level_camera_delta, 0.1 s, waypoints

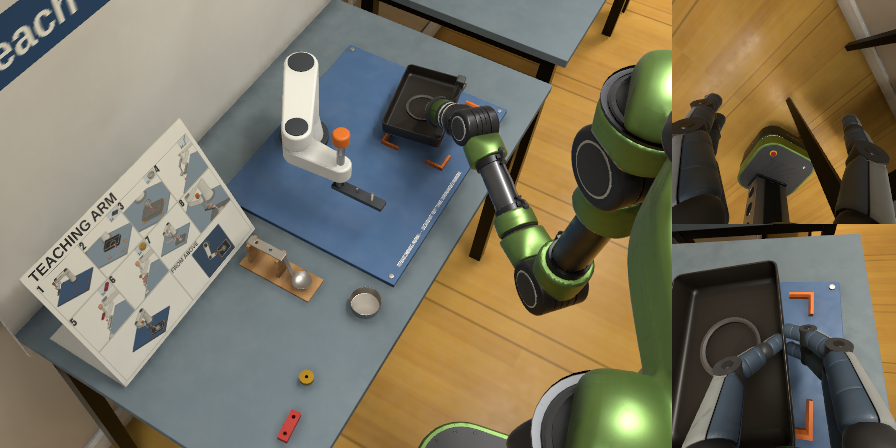R 273 1230 1161, 26 70 67, 92 3 -39, 0, tips 0 -7 144, 12 6 146, -12 7 146. L -250 1363 198, -12 99 8, -19 -10 98, 126, tips 0 75 145, 12 -74 147, -12 -74 147. Base. Camera 2092, 1 82 57, 100 -1 0

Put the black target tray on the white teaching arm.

R516508481500512499500t500529481i500475486m500474485 L500500500500500500500 B500500500
